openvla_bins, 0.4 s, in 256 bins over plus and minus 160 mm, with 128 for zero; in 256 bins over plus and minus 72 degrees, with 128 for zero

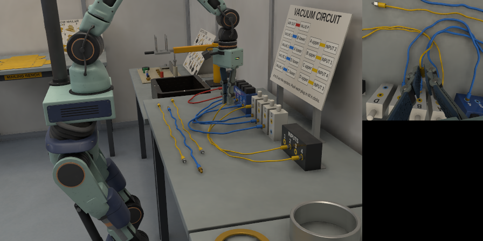R 167 -78 1469, 4 94 35, -58 -26 77, 10. Base. Camera 564, -5 -94 -34

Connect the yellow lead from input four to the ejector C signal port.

184 163 115 130 165 141 0 128 128 128
